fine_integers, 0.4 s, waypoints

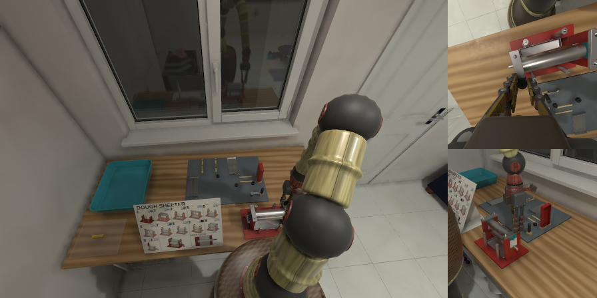R 284 -344 180, 0 0 -100, 56 83 0, 22. Base. Camera 46 149 1090, 60 -31 -74, -46 -89 0
28368,-34429,17993,9246,30016,65,2229,0,0,0

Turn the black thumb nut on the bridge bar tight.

28373,-34375,17980,8727,30199,93,3729,-25,3,0
